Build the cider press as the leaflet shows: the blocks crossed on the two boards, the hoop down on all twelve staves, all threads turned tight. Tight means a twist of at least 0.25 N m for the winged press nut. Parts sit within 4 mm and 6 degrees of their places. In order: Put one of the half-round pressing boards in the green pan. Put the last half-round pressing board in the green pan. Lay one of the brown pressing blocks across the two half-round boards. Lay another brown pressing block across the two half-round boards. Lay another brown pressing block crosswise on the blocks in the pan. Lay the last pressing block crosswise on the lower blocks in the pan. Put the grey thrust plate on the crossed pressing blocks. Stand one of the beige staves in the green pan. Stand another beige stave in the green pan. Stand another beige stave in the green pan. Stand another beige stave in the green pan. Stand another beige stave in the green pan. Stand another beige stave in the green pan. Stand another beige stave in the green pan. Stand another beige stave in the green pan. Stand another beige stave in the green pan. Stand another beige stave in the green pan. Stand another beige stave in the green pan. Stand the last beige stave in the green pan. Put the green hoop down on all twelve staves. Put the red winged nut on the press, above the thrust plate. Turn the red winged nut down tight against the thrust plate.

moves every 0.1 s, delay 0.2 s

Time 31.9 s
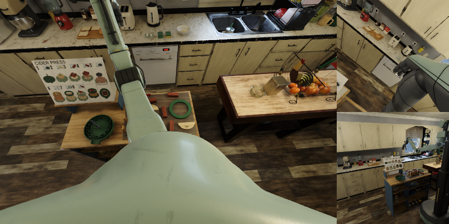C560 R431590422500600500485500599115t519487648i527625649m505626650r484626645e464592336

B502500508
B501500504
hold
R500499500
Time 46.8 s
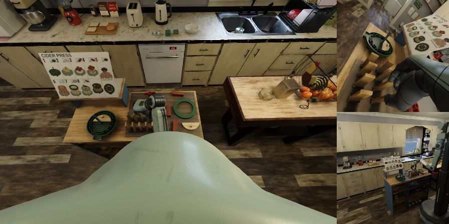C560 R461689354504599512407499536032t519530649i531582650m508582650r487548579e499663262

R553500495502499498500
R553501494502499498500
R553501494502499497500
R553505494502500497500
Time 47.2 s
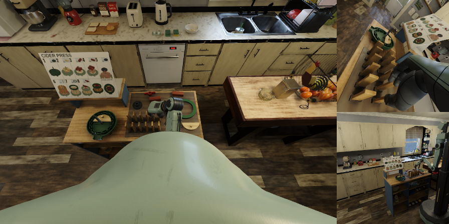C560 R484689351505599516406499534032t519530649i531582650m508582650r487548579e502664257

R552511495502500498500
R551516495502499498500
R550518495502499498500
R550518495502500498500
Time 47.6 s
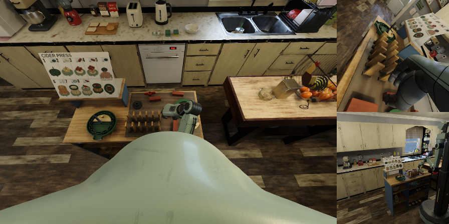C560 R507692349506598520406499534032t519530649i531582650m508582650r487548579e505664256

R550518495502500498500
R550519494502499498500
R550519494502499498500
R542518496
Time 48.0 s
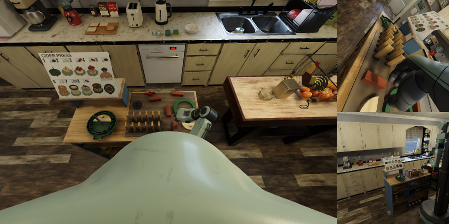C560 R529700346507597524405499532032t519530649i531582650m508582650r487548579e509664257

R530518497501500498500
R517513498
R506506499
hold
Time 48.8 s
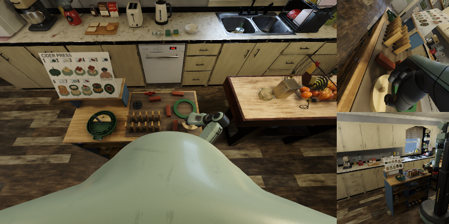C560 R546709345509596526405501532032t519530649i531582650m508582650r487548579e515663261

R499520500t500501500i500499500m500499500
R499512500t501509498i499495499m500496498r500500499
Rt500501500i500499500m500499500r500500501
Rt500503500i500499500m500498500r500501500
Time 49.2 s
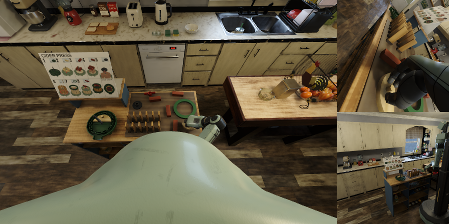C560 R545718345509596526405500532024t519534649i531577650m508578650r487548579e514663260

Rt501508498i500495499m499495499r500500498
Rt500499500i501500500m500499500r500499500
R501501500t500501501i500497501m500497501r500500501
R500501500t499495501i500498501m500497501
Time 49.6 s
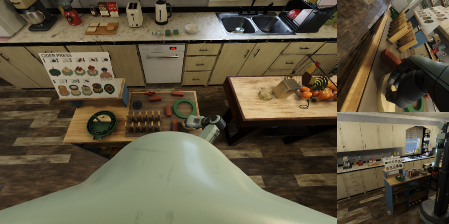C560 R545718345509596526405500532013t520541647i530573649m508573649r487549578e514663260

Ri500497501
R500502500500500500500i500495500m500494500
Ri501495500m500495500
Ri500494500m500495500
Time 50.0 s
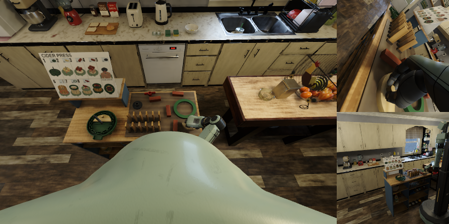C560 R545718345509596526405500532014t519537648i530571650m508570650r487549580e514663260

Ri500495500m500501500
Rt500502500i500500499m500499499
Rt501506499i500499499m500497498r500500498
R500500500t501508498r500500496
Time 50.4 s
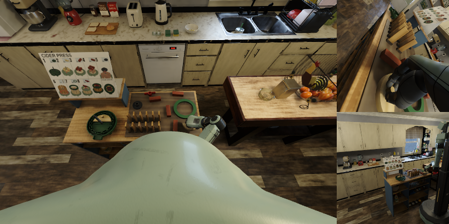C560 R545718345509596526405500532011t519536648i530564650m508567650r487549580e514663260

R498489500i499498500m500496499
R494475501i499497499r500500496
R483465503t500504500r500500497
R472461505t500503500r500500497
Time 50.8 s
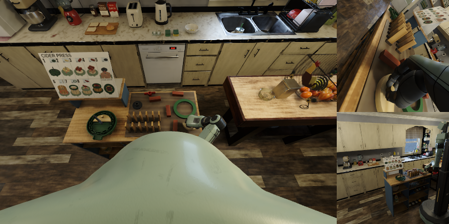C560 R544715344509596526405500532008t520539648i530565650m508566650r487549576e514663260

R463463506t500504499r500500497
R459467507t500506498r500501497
R458469507500501501500r500501497
R458469506r500501497
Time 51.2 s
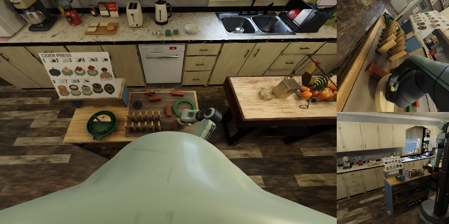C560 R531699347510596526405501532008t520538649i530564649m508565650r487549573e510664258

R457470505r500501498
R456473505r500501498
R453481505
R450489504
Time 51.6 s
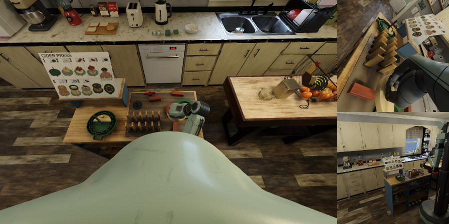C560 R512685349510596526406501533008t520538648i530565650m508565650r487550569e507664257

R447494503
R447496503
R447497502501500501500
R448497501
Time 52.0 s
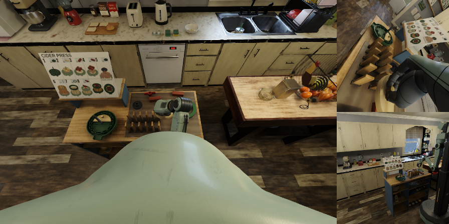C560 R490681351510596525406501533008t520538648i530565650m508565650r486551568e503664256

R448497500
R447497500500501501500
R447497499
R447497499
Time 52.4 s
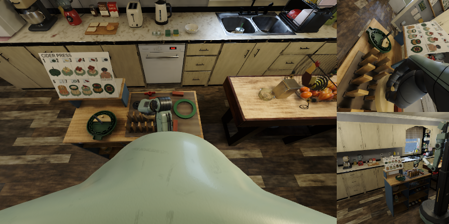C560 R467680351510596526406501534008t520538648i530565650m508565650r486551568e501664256

R447497498
R447496497
R447496496501500501500
R447497495
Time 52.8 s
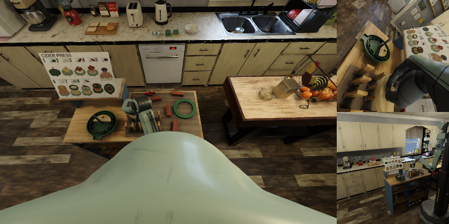C560 R444678350511596525406501534008t520538648i530565650m508565650r486551568e496664260

R447497494
R447497493500500501500
R448497493
R448497492
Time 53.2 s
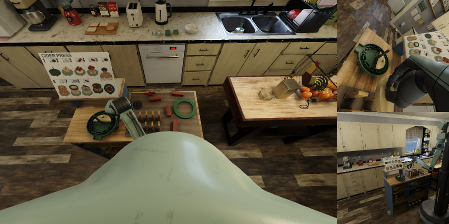C560 R421677348511596526406501535008t519538648i530565650m508565650r486551568e489662265

R448497491
R447497490
R448499490t499506499i500498499m500496498
R449502489500501501500
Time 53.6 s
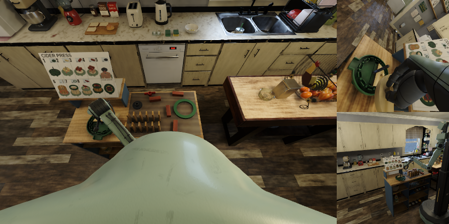C560 R398676344511596525406501535008t519538648i530565650m508565650r486551568e478659269

R453510489
R459519490
R475531494
R491539498
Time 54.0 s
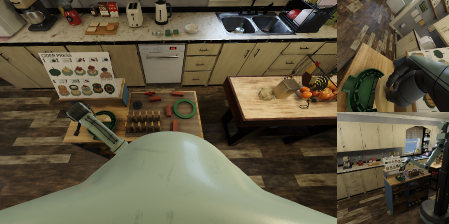C560 R377678339511596525407501536007t519538648i531565649m509565650r486551568e466655272

R500544500
R502543501
R502537501
R501529501t501506499m499496498
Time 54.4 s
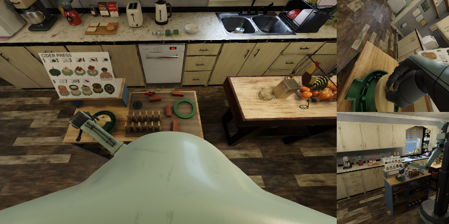C560 R372695337511596525407501536007t518538648i531565649m509565650r486551568e465655270

R501516501501500500500
R501506500
hold
hold
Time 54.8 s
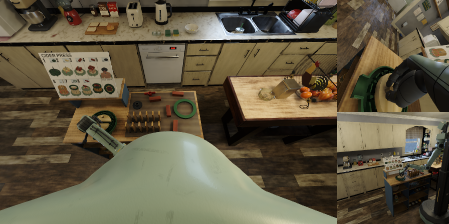C560 R372705338511596526407501536007t519539649i531565649m508565649r486551568e467656269

R500499507499500502500
R499499512498501503500
R500500509
R500503503499500500500
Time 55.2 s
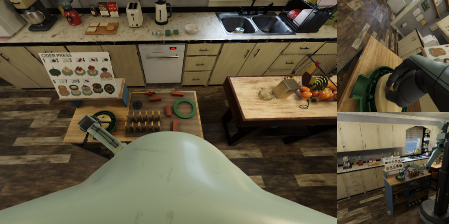C560 R372706340509596525407499536007t519539649i531565649m508564649r486551568e467656269

R500508500
R501512500
R501515500
R500514500
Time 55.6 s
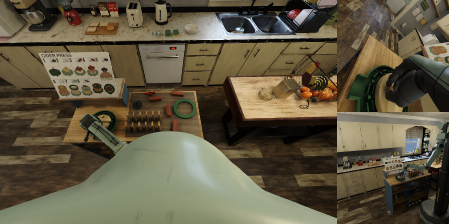C560 R372708341509597523407500537007t519539649i531565649m508564649r486551568e466655271

R501509500
hold
R501501500
hold
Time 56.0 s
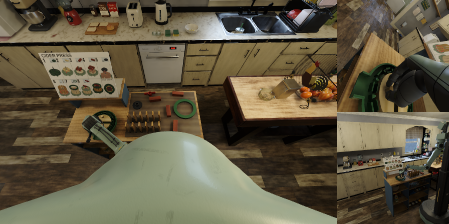C560 R372712341509597523407499537007t519539649i531565649m508564649r486551568e467655271

Rt501504499m500498499
Rt500501500i500499500m500499500
R501500500t500499500i500501500m500501500
hold
Rt500499500i500501500m500501500
Rt500499500i500501500m500501500
R500498500t500497500i500503500m500504500
R500487500t500494500i500510500m500511500r500499502
R500472501t500492500i500513500m500515500r500499503
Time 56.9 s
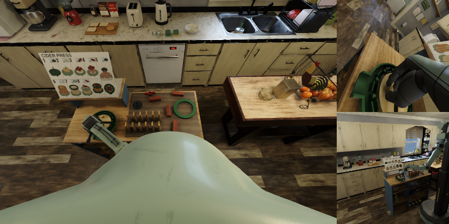C560 R372712341509597523407500536010t519537649i531567650m508566649r486551568e467655271

R501458501t500490499i500514500m500515500r500498510
R504450501t500489500i500512501m500513501r500499509
R511449503499499500500t501489500i500511500m500511500r500499509
R520455506498498500500i500508500m500508500r500500503
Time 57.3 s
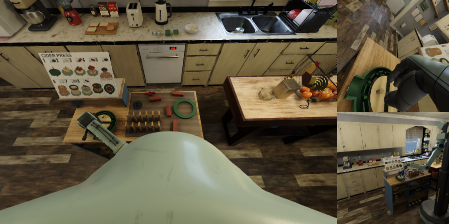C560 R372699341508597524407499536035t519528648i531582650m508582649r487549575e467655271

R534471509497496500500t500497500
R547487512497495500500
R553498514497495500500t500501500
R554502515497495500500
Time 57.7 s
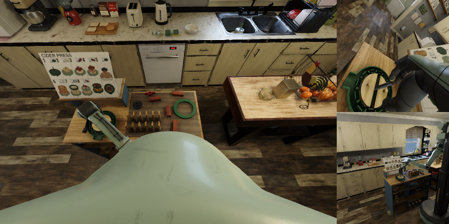C560 R384683344507597522405499532053t520519649i531591650m508591649r487549580e469656273

R553503515497494500500t500501500
R553504514496494500500
R554504514496495500500
R554504515497495500500
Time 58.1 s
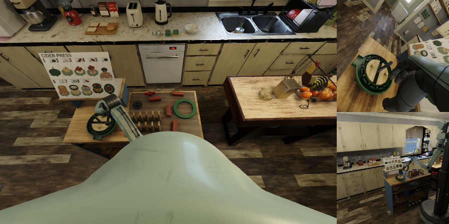C560 R407683350504598518403499524052t519520649i531591650m508591649r487549580e481659273

R554504515497494500500
R554504515497494500500
R554504515497495499500
R553504515496495499500
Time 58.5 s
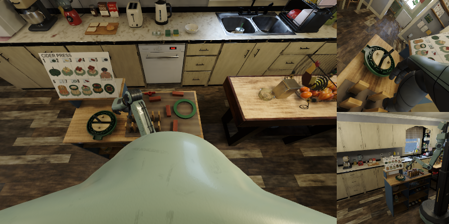C560 R430685356501599514401499516052t519520649i531591650m508591649r487549580e489660274

R553504515496494499500
R553504515497494499500
R553503514497495499500
R554503514496495499500
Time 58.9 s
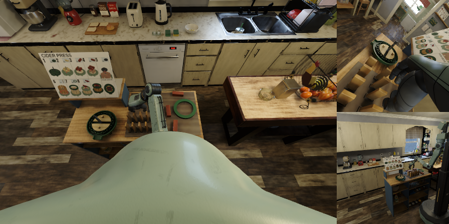C560 R453687362500600510400499507052t519520649i531591650m508591649r487549580e495659279

R554503515497495499500
R553504515497495499500
R553504514498495499500
R552505514499496499500
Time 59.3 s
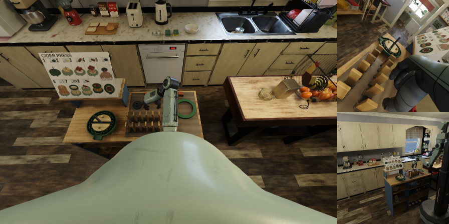C560 R476688368499600505400499500052t519520649i531591650m508591649r487549580e502656287

R546515513498496499500
R538526511497495499500
R523536507497496499500
R510541503
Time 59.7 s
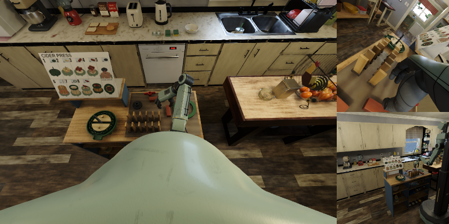C560 R497693373499600502400499492052t519520649i531591650m508591649r487549580e511651296

R502537500
R500529499
R499516499
hold
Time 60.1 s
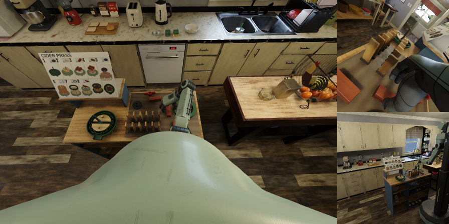C560 R502709374499600499401499490052t519520649i531591650m508591649r487549580e514649299

hold
R500500500
hold
R500505500
R500513500
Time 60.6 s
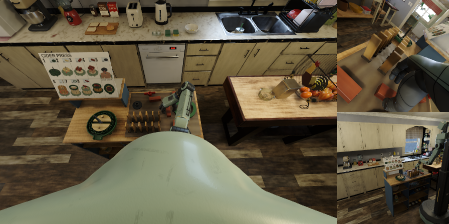C560 R502712374500600500401500490052t519520649i531591650m508591649r487549580e513649299

R500518501
R499519500
R499514500
R500506500
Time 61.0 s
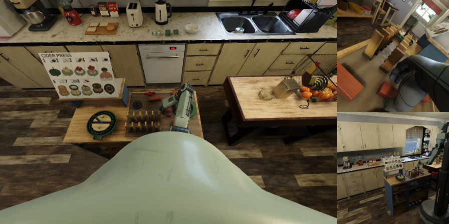C560 R502717374500600500401500490052t519520649i531591650m508591649r487549580e513648300

hold
hold
R500500500t500504500i500497500m500497500
R500501500t500507500i500493500m500494500
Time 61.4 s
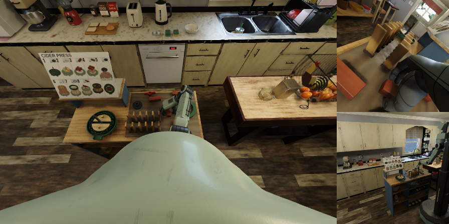C560 R502721374500600500401500490052t519520649i531591650m508591649r487549580e514648300

Rt500510500i500490500m500491500
Rt500511500i500490500m500489500
Rt501509498i499496499m500496499r500500499
Rt502522494i498490497m500491497r500500496
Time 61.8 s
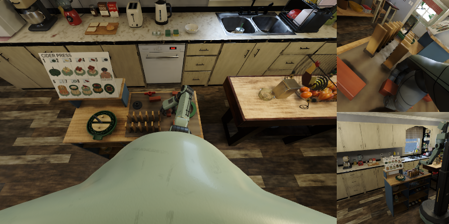C560 R502721374500600500401500490037t520528649i531583650m508584650r487549580e514648300

Rt503534488i498484495m499485494
Rt504535486i498481494m499483493r500500496
Rt504535487i498480494m499482493r500500497
Rr500500497
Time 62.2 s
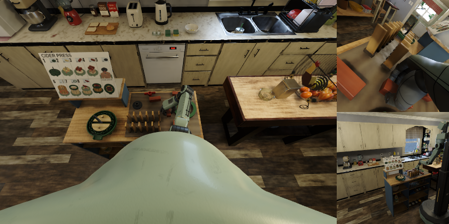C560 R502721374500600500401500490028t520534648i531581649m508581649r487549576e514648300

Rr500500497
R500498500t503533488i498482495m500483494r500501497
R500487500t503530490i498484496m500485495r500501497
R499473500t502527491i498485496m499487495r500501497
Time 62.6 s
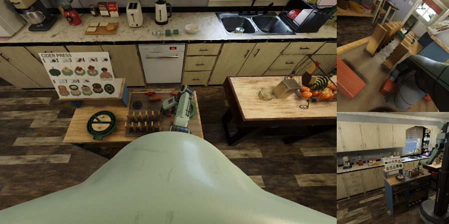C560 R502721374500600500401500490028t520534648i531580649m508581649r487549573e514648300

R497459499t502524492i498487496m499488495r500501497
R494452498t502521494i498488497m499489496
R490450497502502500500t502519494i499489497m500490496r500501498
R485452497503503500500t501519495m500491497r500501499
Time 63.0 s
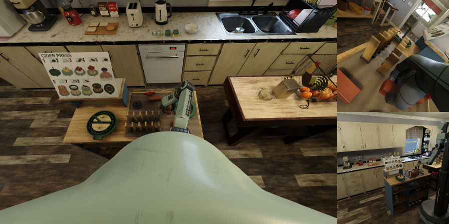C560 R501707374500600501400500490028t520533648i531580650m508581649r487550569e513649298

R474460494503504501500
R463471491502503501500t502522493m499489496
R454484490499500501500t502524493i498488497
R449493491496498501500
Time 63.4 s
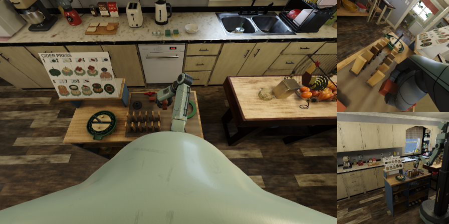C560 R492688372500600506400500495029t519533648i531580650m508581649r487551568e510652295

R448497491495498500500t503525492m500488495
R449497490i498487496
R449496489498500500500
R449496489499501501500
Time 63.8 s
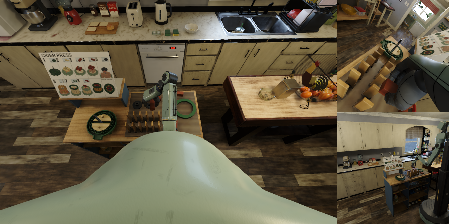C560 R470685368501600501400501493028t519533648i531580650m508580649r487551567e502653293

R449497489500502501500
R449497489t503526492
R449497489501501501500
R449497489
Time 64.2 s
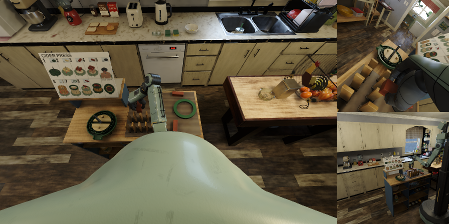C560 R448683363501600499400501495028t519533648i530580649m509580649r487551568e494654291

R449497489500502501500
R449496490
R449496490500501501500
R449496489500501501500
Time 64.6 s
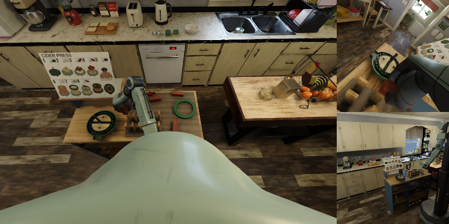C560 R425682358501600499400501497028t519533648i530580649m509580649r487551568e485654290

R449497489501502501500
R449497490
R449496490501501501500
R449496490500501501500
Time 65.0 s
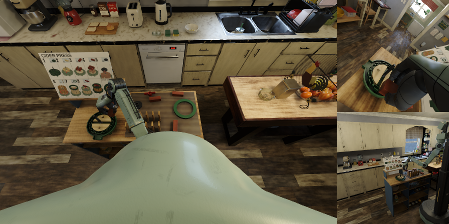C560 R402681353501600500400501499028t519533648i530580649m509580649r487551568e476651290

R449497490500502501500
R449499490
R451504490501501501500
R456510491501501501500
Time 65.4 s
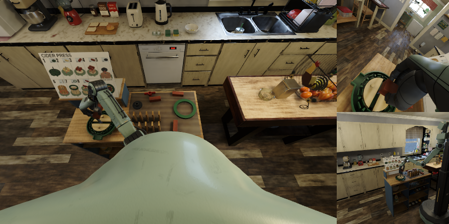C560 R380680349501600499400501501028t519533648i530580649m509580649r487551568e464646291

R472523494
R488536498
R498543500
R501542501
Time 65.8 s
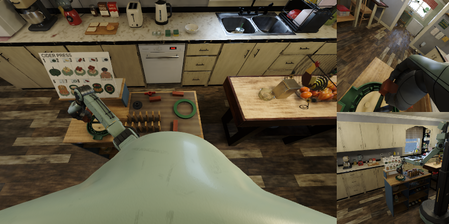C560 R364687345501600499400501501028t519533648i530580649m509580649r487551568e455641291

R502536501501501501500
R502528501
R502516501
hold
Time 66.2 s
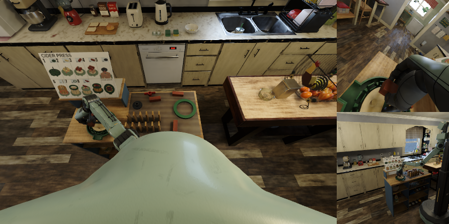C560 R363704345501600499400501502028t519533648i530580649m509580649r487551568e455642290

hold
hold
R503500501
R505500501
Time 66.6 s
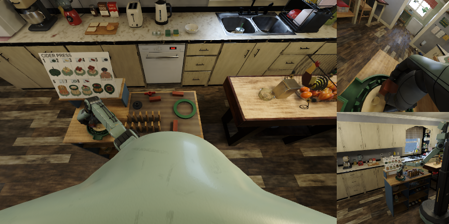C560 R363706345500600500400500502028t519533648i530580649m509580649r487551568e455642290

R504501500499500500500
R502504500
R501509500
R500513500
